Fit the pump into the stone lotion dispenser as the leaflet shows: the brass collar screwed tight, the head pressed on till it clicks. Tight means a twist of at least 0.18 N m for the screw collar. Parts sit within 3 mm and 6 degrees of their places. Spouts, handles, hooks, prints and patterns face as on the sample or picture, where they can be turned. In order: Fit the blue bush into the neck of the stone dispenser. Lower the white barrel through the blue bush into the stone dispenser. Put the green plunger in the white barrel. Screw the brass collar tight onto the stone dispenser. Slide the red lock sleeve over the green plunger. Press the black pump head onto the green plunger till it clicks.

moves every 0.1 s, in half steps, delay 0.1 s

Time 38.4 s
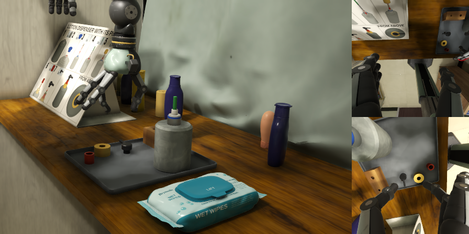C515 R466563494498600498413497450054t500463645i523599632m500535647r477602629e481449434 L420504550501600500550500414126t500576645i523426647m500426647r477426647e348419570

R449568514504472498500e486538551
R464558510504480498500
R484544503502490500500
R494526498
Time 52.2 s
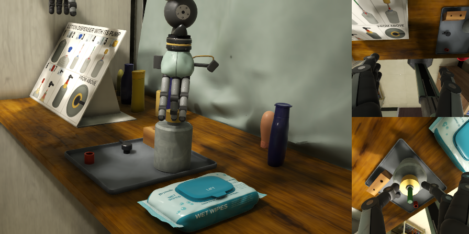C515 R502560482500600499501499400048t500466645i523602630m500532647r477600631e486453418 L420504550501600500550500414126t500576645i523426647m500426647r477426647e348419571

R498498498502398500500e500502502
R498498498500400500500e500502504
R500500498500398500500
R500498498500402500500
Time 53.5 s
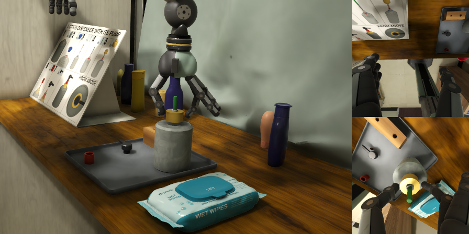C515 R503560482500600499599500486047t500467645i523602630m500531647r477600632e484448421 L420504550501600500550500414126t500576645i523426647m500426647r477426647e348419570

Rt500505500m500495500r500503497
Rt500502500m500496499
R500498498502502500500t500508498i500497503m500487496r500501499
R500500498500520500500t500514496i500494505m500478493r500498502
R498502498500544500500t500516495i500494505m500476492r500495504
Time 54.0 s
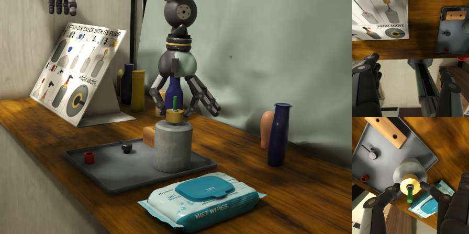C515 R503560482500600499599500485039t500470645i523602630m500527646r477599633e485448420 L420504550501600500550500414126t500576645i523426647m500426647r477426647e348419570

R498502498500572500500t500517495i500494505m500476492r500494504
R498502498500592500500i500494505r500494504
R500502498500600500500i500493505r500494504
R500502498500604500500r500493504
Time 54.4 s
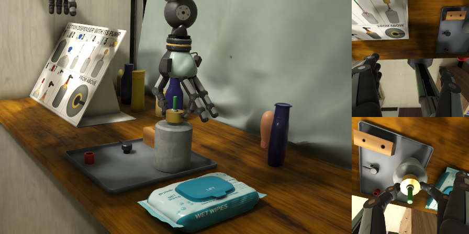C515 R502560482500600499580500440037t500471644i523595636m500526646r477592638e486452419 L420504550501600500550500414126t500576645i523426647m500426647r477426647e348419570

R500502498500604500500r500493504
R500502498500602500500i500496502r500494503
R500502498500600500500i500496502r500495503
R500500498500602500500i500495503r500495502
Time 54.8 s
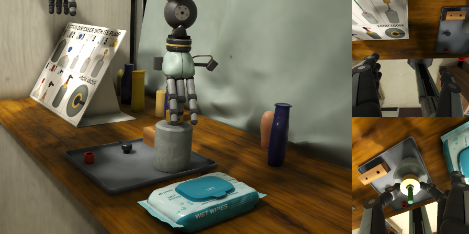C515 R502560482500600500514500401037t500472644i523588640m500526646r477584642e488458416 L420504550501600500550500414126t500576645i523426647m500426647r477426647e348419570

R500502498500604500500i500495503r500496502e504520500
R500502498500602500500
R500500498500602498500e500504504
R500502496500602500500e498498506
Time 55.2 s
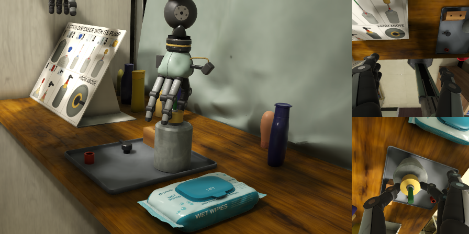C515 R502560483500600500441500419037t500472644i523583643m500526646r477579645e489463415 L420504550501600500550500414126t500576645i523426647m500426647r477426647e348419571

R500502498500602500500e498496506
R502500496500602500500
R502500496500602500500e498498508
R502502496500604500500
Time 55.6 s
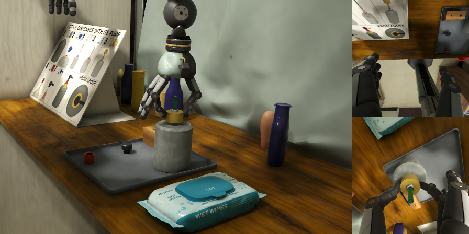C515 R502560483500600500401500484037t500472644i523582644m500526646r477579645e489463415 L419504551501600500550500414126t500576645i523426647m500426647r477426647e348419570

R500500496500602498500e500504504
R500502496500604500500e498498508
R500502496500602500500
R500500496500602500500e500504504
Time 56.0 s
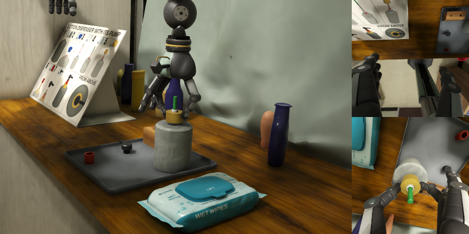C515 R502561483500600500419500558037t500472644i523582644m500526646r477579645e489462415 L420504550501600500550500414126t500576645i523426647m500426647r477426647e348419570

R500502496500602500500
R500502496498602500500e498498508
R500500496498602500500
R500500496500602500500e498498508
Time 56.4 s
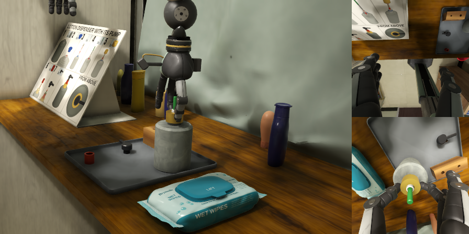C515 R502561483500600499492501600037t500472644i523582644m500526646r477579645e489463415 L420504550501600500550500414126t500576645i523426647m500426647r477426647e348420570

R500502496500602500500e500500502
R500500496500604500500e500504504
R500502496500604500500e500502504
R500502496500600500500
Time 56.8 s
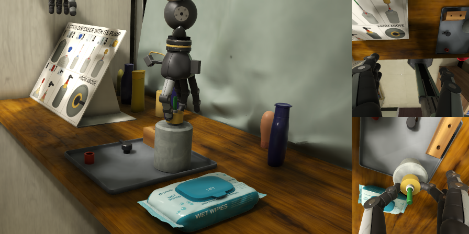C515 R502561483499600500556500583037t500472644i523582644m500526646r477579645e489463415 L420504550501600500550500414126t500576645i523426647m500426647r477426647e348419570

R500500496498580500500
R500500496498556500500e500508504
R500502496500530500500
hold
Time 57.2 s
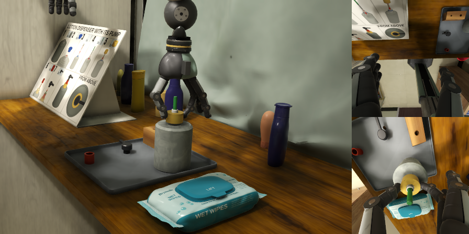C515 R502561483500600499593501535036t500472644i523582644m500526646r477579645e489464415 L420504551501600500550500414126t500576645i523426647m500426647r477426647e348419571

R500500496
hold
Rt500512497m500481494r500499500
Rt500504499m500493499
R500498496t500499500m500501500r500501500
Rr500501500
Rm500501500
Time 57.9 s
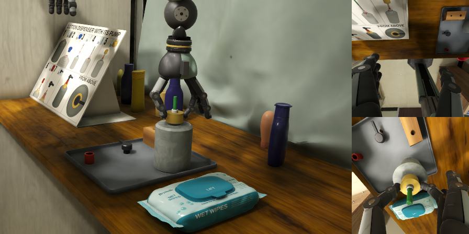C515 R503561483500600500595500531040t500470645i523582644m500527646r477579645e489464414 L420504551501600500550500414126t500576645i523426647m500426647r477426647e348419570

R498498498500500498500t500500499m500501500
R498498498500496498500t500498500m500503500
R498498498500478500500t500497500m500504500
R500498498500456500500t500496500m500503500
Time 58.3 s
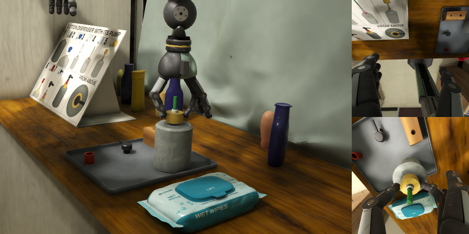C515 R502561482500600499594500534043t500469644i523582644m500530646r477579645e489464414 L420504550501600500550500414126t500576645i523426647m500426647r477426647e348419570

R498498498500428500500t500498500i500506497r500506496
R496498500500408500500i500512493r500513492e495478512
R498498500500400500500r500518489
R500496500500396500500i500512490r500516490
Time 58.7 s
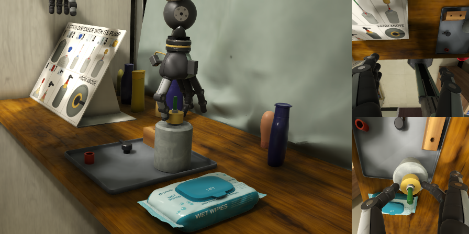C515 R503561482500600499560500580047t500466644i523590639m500532646r477588640e489461415 L420504550501600500550500414126t500576645i523426647m500426647r477426647e348419570

R498498498500398500500i500509492r500510492e494480510
R498498498500398500500i500508493m500501500r500505496
R498498498500398500500r500504496e493478512
R498500498500398500500i500506495r500504496
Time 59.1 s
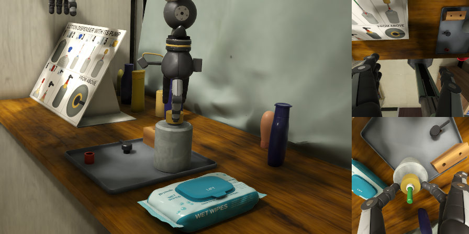C515 R502561482500600499486501599048t500466644i523596635m500532646r477599633e488456417 L420504550501600500550500414126t500576645i523426647m500426647r477426647e348419571

R498498498500400500500i500506495r500504496e496494508
R498498498500398500500
R500498498500398500500i500504497r500504496e500502504
R500498498500396500500
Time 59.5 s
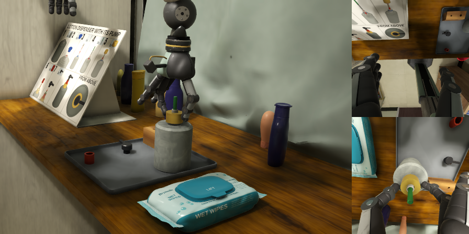C515 R502561482500600499421501561048t500466644i523601630m500532646r477599632e486453418 L420504550501600500550500414126t500576645i523426647m500426647r477426647e348420570

R500500498500400500500e502508502
R498498498500400500500
R498500496500396500500i500502498r500504496e500504502
R500498498500396500500
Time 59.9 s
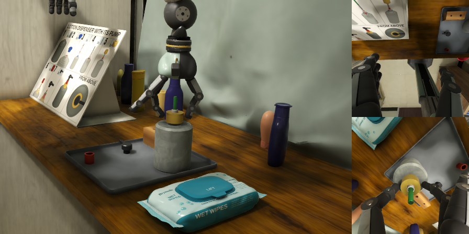C515 R502561482500600499401500488048t500466644i523601631m500532646r477598633e487453418 L420504550501600500550500414126t500576645i523426647m500426647r477426647e348419571

R498498498500398500500e500504504
R498496500500398498500r500504496
R498500498500398500500e502506502
R498498498500398500500
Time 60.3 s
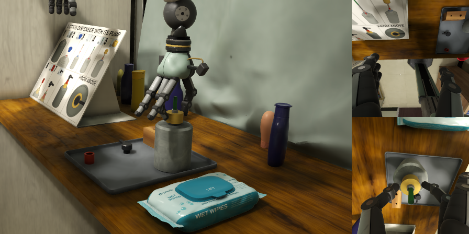C515 R503560482501600499438500422048t500466644i523601631m500532646r477598633e486453419 L420504550501600500550500414126t500576645i523426647m500426647r477426647e348419570

R500500496500398500500e502508502
R500498498500398500500r500504496
R498498498500400500500e500504502
R498496498500398500500
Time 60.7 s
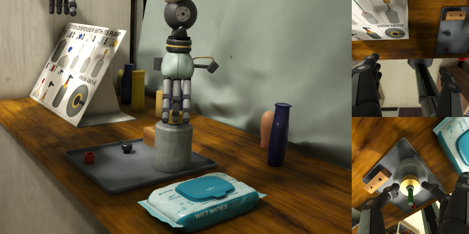C515 R503561482500600499510499400048t500466644i523601631m500532646r477598633e486453419 L420504550501600500550500414126t500576645i523426647m500426647r477426647e348419571

R498500496500396500500r500506494e500502502
R498498498500398500500e504512500
R498500498500398500500r500504496
R500498498500400500500r500504496
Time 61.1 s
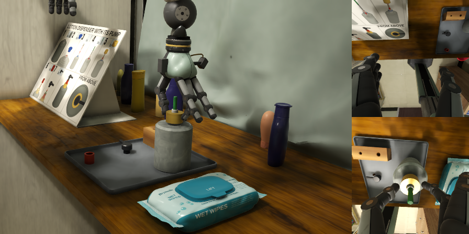C515 R502561482500600499577500436048t500466644i523601631m500532646r477599632e487453418 L420504550501600500550500414126t500576645i523426647m500426647r477426647e348419570

R498498498500420500500
R496498498500442500500r500504496
R498498500500470500500
R500498498502490500500
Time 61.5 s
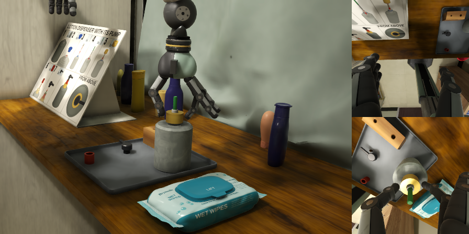C515 R502560482500600499599500485048t500466644i523601631m500532646r477598633e485450420 L420504550501600500550500414126t500576645i523426647m500426647r477426647e348419571

hold
Rr500504496
hold
hold
Rr500506494
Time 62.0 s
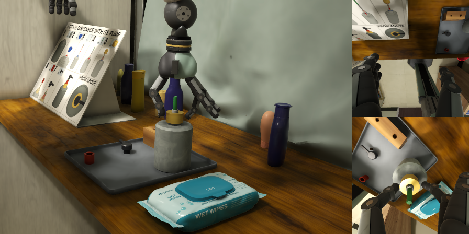C515 R503560482500600500599500487048t500466644i523601631m500532646r477598633e485450419 L420504550501600500550500414126t500576645i523426647m500426647r477426647e348419571

hold
Rt500503500i500502498m500497500r500505496
R496498500t500504500m500495500
Rt500504500
Rt500504500i500502498m500495500
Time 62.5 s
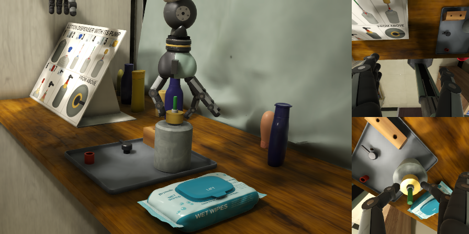C515 R502560483500600500599500487043t500469644i523601631m500529646r477602630e485450420 L420504550501600500550500414126t500576645i523426647m500426647r477426647e348419571

Rt500504500m500501500
Rt500500501m500499500
R498500498500512500500t500511497i500501499m500480494r500498501
R500500498500534500500t500524492i500498502m500462484r500495504
R500500496500560500500t500532486i500495504m500453474r500494505
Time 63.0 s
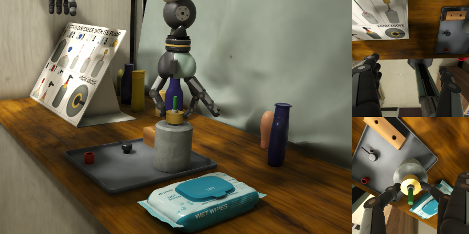C515 R502561483500600500598500480038t500472645i523600632m500527646r477601630e485450420 L420504550501600500550500414126t500576645i523426647m500426647r477426647e348419571

R498500496500584500500i500493505r500494505
R498502496500600500500t500533485i500493505m500453474r500494505
R498504496500606500500t500532486i500493505r500493505
R498504496500606500500i500493504r500493504
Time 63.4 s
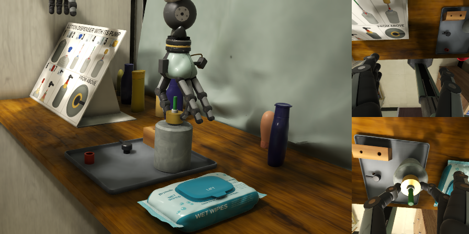C515 R502561483500600500565500424036t500473644i523592638m500526646r477594636e487455418 L420504551501600500550500414126t500576645i523426647m500426647r477426647e348419571

R498506496500604500500i500494504r500493504
R498508496500606500500i500495503r500493504
R496508496500604500500i500496502r500493504
R496510496500606502500i500498501r500493504e504526500
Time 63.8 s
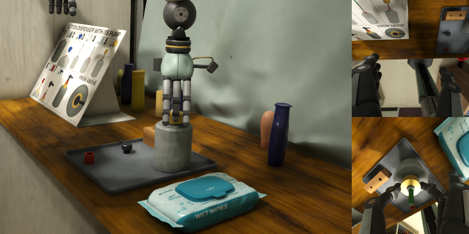C515 R503561483501600499492500400036t500473644i523585642m500526646r477585641e489461416 L419504550501600500550500414126t500576645i523426647m500426647r477426647e348419571

R498512498500606502500i500498501r500494503e500508506
R496512498500604500500i500497501e500508506
R496512498500604500500e500508506
R496512498500604500500e502512500
